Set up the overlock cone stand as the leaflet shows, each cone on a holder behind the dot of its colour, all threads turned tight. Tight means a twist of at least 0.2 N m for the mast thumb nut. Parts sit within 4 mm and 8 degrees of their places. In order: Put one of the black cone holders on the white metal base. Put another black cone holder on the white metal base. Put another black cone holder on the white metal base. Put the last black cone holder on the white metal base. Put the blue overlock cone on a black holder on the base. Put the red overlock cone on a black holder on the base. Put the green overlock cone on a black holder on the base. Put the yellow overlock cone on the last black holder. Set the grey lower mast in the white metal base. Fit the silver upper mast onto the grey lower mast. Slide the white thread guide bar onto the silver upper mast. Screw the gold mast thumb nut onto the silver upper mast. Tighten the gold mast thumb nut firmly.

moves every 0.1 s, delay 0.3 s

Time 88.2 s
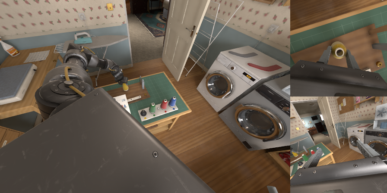C554 R615610232526507596596500474110e549620127 L445677420507593535598500478045e409567363 E543554

L540470469500513500500
L542476465500515500500
L542479461500516500500
L540484458500516500500
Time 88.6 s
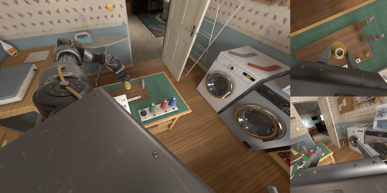C554 R616610232526507596596500474110e549620128 L454665413511593534595500468045e405562363 E543554

L538488455499517500500e508497505
L535494452499517500500e512499506
L534497450499517500500
L530499448500517500500
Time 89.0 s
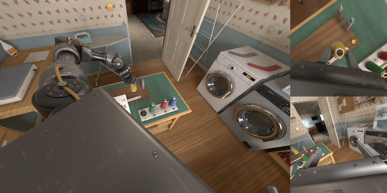C554 R615610232526507596596500474110e549620128 L470657397518593532586501448045e405560363 E543554

L527500446500517500500
L523500445500516500500
L520500443499516500500
L516502444499516500500
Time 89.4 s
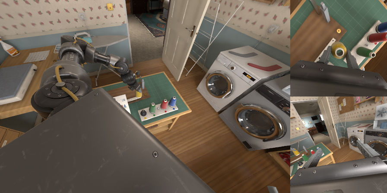C554 R615610232526507596596500474110e549620128 L484656375525593526569501428045e411561366 E543554

L513504449499514500500e519510506
L509507461500511500500
L506507474500507499500
L502506486
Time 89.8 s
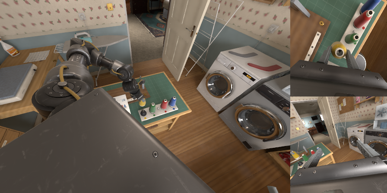C554 R615610232526507596596500474110e549620128 L490657354530593519553501415045e418566368 E543554

hold
hold
hold
hold
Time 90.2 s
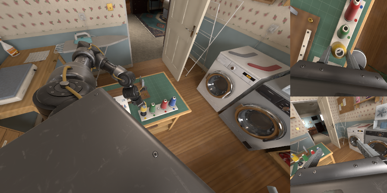C554 R615610232526507596596500474110e549620128 L492659346532593517548500412045e421569368 E543554

L500509501
L500519501
L500530500
L500534500
L499532500
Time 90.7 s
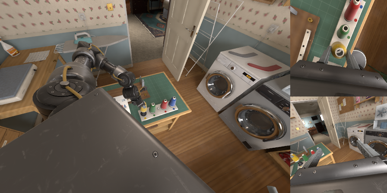C554 R615610232526507596596500474110e549620128 L492660347532593517548500412045e421569368 E543554

L500524500
L500516499
L500511499500501500515
hold
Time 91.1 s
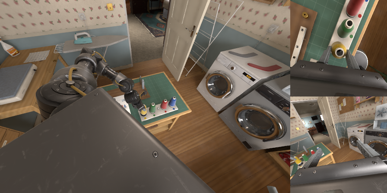C554 R615610232526507596596500474110e549620128 L492673347531593517548500412045e421577366 E543554

L500502500
hold
hold
hold
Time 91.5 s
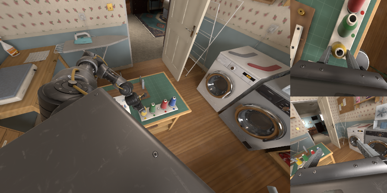C554 R615610232526507596596500474110e549620128 L492677347532593517547500412046e421580365 E543554

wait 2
L500487500
L500474501e497484505
L502460508e497474508
L503455517500500500496e497468508
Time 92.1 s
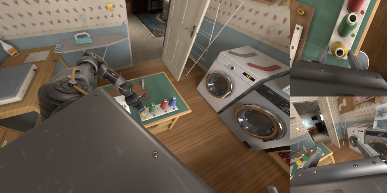C554 R615610232526507596596500474110e549620128 L492678347532593517547500412060e421580365 E543554

L506461534500501499500e492468505
L506474549501502499493
L506484559501503499500
L505487561501503499500
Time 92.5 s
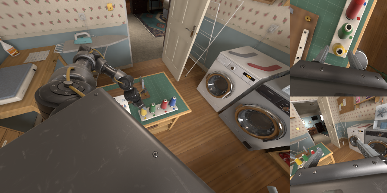C554 R615610232526507596596500474110e549620128 L493662351532593517547500412059e419568368 E543554

L503488561500503499500
L502487560500503498495
L500487560501503498500
L498487560501503499497
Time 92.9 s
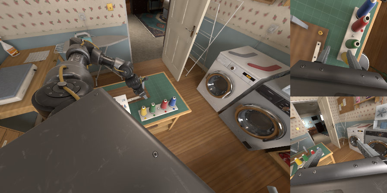C554 R615610232526507596596500474110e549620128 L495656370534592517544500410053e416563368 E543554

L496487561501503499500
L495488559501502499500
L493489558501502498500e513493505
L492489553501502499497
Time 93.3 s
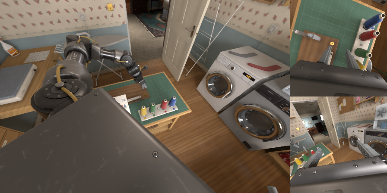C554 R615610232526507596596500474110e549620128 L495651394537592516540500408045e416560368 E543554

L493490542501502499500
L494493529
L497497515
L498499505501500500500
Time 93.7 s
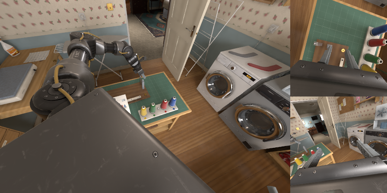C554 R615610232526507596596500474110e549620128 L493647416539591515536499407042e421558370 E543554

L500500500
hold
hold
R500502500 L500502500
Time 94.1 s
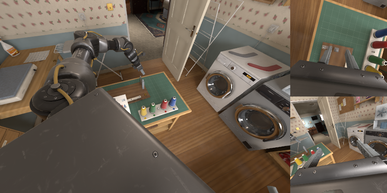C554 R615610232526507596596500474110e549620128 L491645424540591515535500406042e424558371 E543554

R500508500e500509500 L500508500e500508500
R500517500e500518500 L500517500e500518500
R500525500e500524501 L500525500e501525500
R500528500e498525501 L500528500e501526500
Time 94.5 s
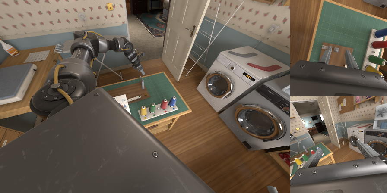C554 R615610232526507596596500474110e549620128 L491645424540591515536500407042e424558371 E543554

R500528500e498525501 L500529500e502526500
R500525500e500524500 L500525500e500524500
R500517500e503522498 L500516500e499520500
L500507499
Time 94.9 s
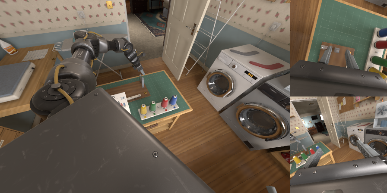C554 R615611232526507596596500474110e548620128 L491646424540591515536500407042e425558371 E543554

hold
hold
hold
hold
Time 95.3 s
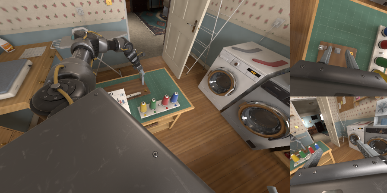C554 R615610232526507596596500474110e549620128 L491645424540591515536500407042e424557371 E543554

L500502501
L500512500500501500500
L500524499
L500535498500501500500
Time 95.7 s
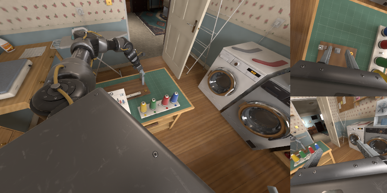C554 R615610232526507596596500474110e549620128 L491645424540591515536500407042e424558371 E543554

L499537500500501500500
L499532500
L500522500
L500511499
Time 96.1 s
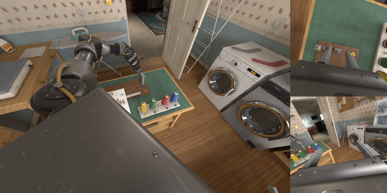C554 R615610232526507596596500474110e549620128 L491655423540591514534500406042e427562371 E543554

hold
hold
L500499500500500500467
hold
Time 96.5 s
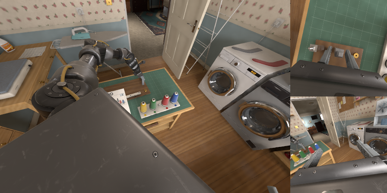C554 R615610232526507596596500474110e549620128 L491663423540591514534500406042e430567371 E543554

hold
L500500500
hold
hold
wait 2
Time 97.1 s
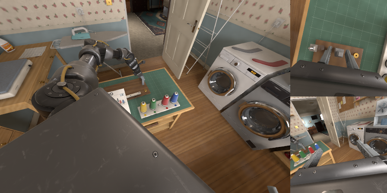C554 R615610232526507596596500474110e549620128 L491662423540591514534500406042e430567371 E543554

hold
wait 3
L500489500
L501478499
L505468492
